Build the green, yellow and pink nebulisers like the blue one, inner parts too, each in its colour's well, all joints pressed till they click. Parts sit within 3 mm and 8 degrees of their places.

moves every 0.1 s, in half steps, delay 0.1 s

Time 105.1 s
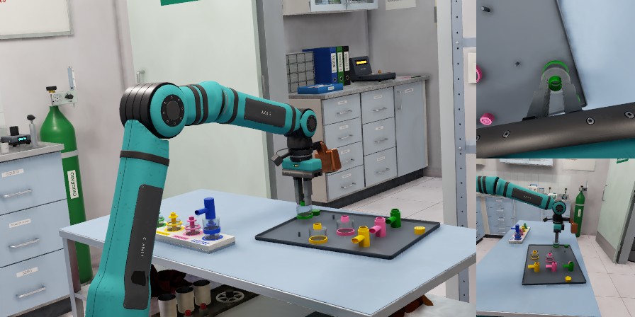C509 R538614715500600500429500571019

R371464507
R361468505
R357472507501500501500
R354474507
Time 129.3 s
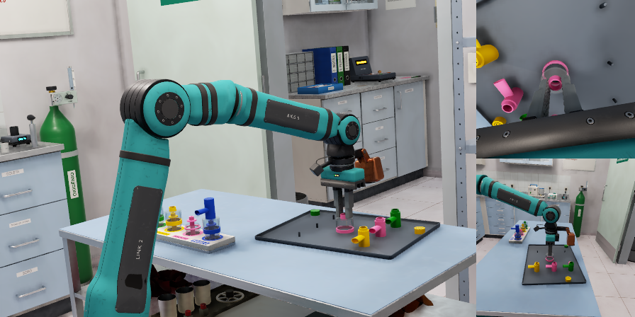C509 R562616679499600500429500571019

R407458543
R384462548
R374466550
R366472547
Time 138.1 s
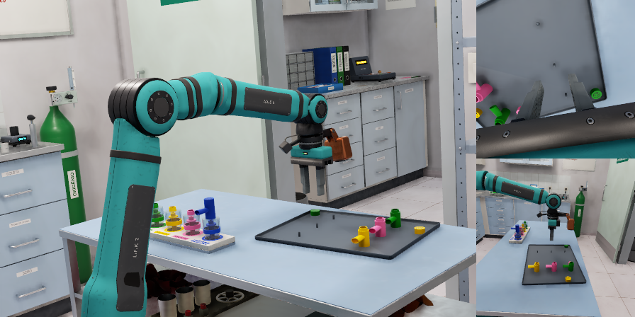C509 R547604697500600500429500571040

R650518469
R648516464
R644516463
R637514462
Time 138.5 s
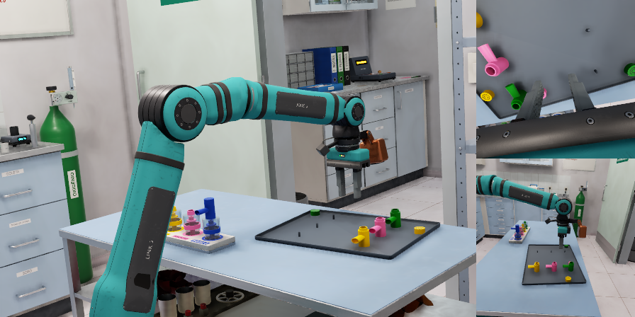C509 R571607693500600500429500571040

R624514463
R599510469
R569506476
R540502486
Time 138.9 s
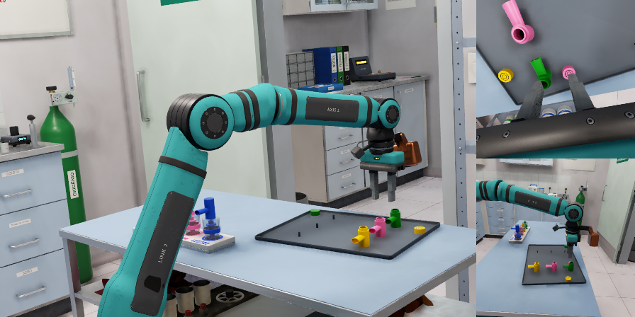C509 R592609687500600500429500571040

hold
hold
hold
hold
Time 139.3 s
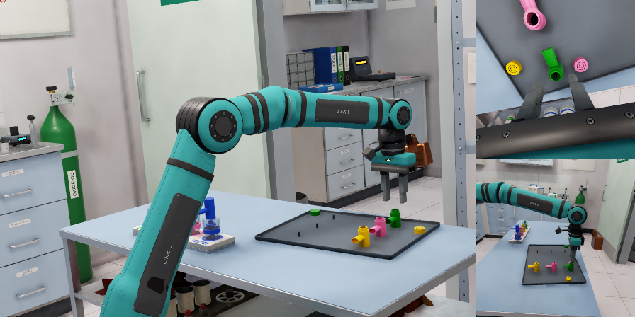C509 R597610686500600500429500571040

hold
hold
R496496501
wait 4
R497504500
R497512500
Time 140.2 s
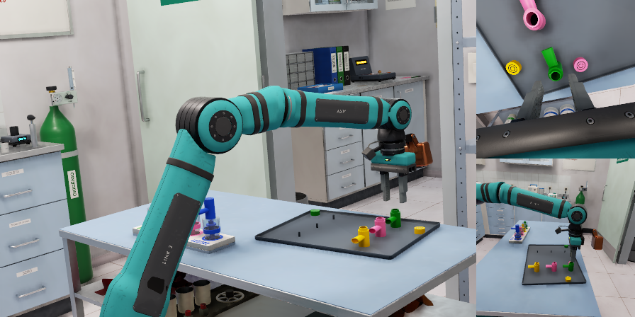C509 R597610686500600500429500571040

R497524500
R499530499
R499530499
R496524499
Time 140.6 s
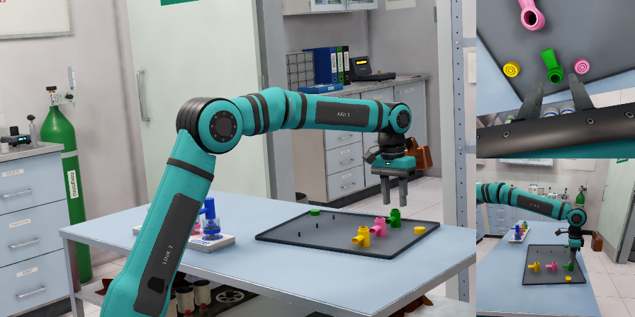C509 R597613686500600500429500571040

R497514500
hold
hold
hold
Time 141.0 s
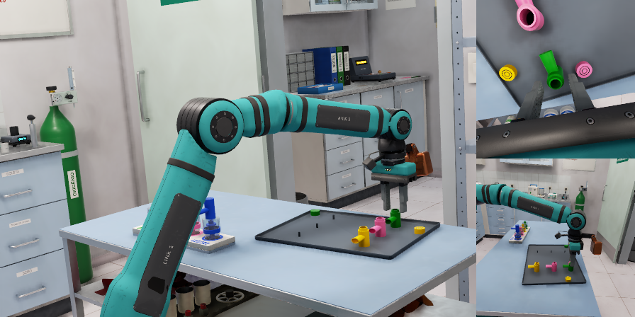C509 R597617686500600500429500571040

hold
R497498500500498500474
hold
hold
hold
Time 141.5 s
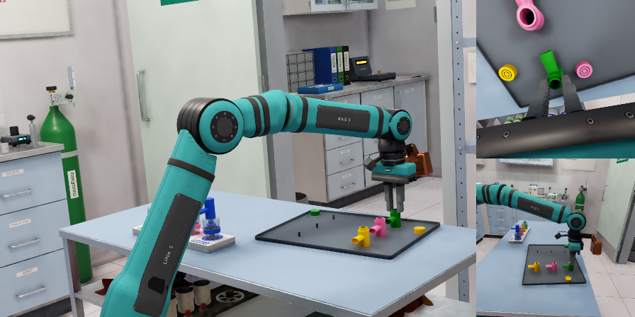C509 R597617686500600500429500570019

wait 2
R497484500
R496470499
R487454501
R473446504
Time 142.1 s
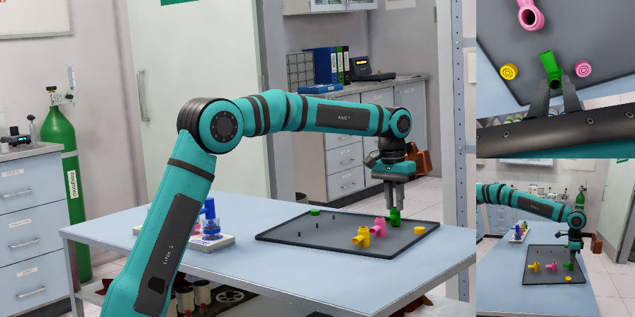C509 R597615686500600500429500570019

R441448511500502500500
R408456518
R378462525
R364468528500502500500
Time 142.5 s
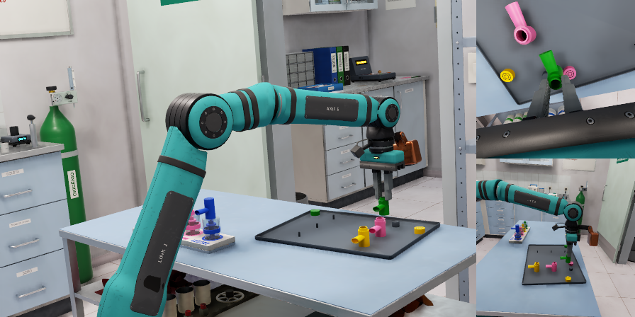C509 R588607688500600500429500571019

R354474530500504500500
R352478530
R350480530500504500500
R351480531
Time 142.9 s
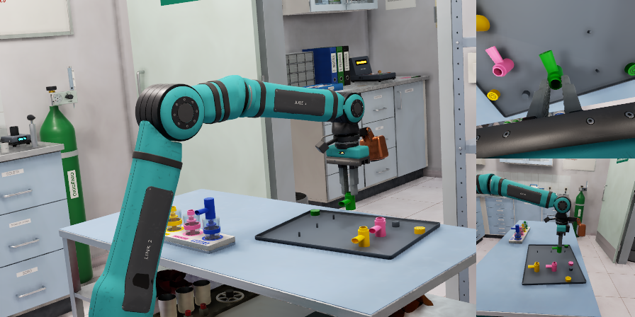C509 R565604692501600500430501572019

R351482531500504500500
R349482531
R351484530501504501500
R351484528501504501500
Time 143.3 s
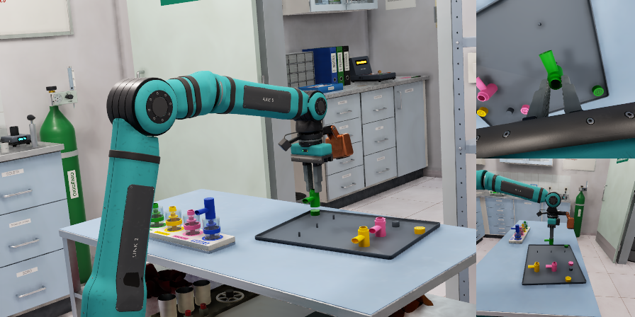C509 R542601697501600499432501573019

R351484528
R351482529500504500500
R351484530
R350484529499504501500
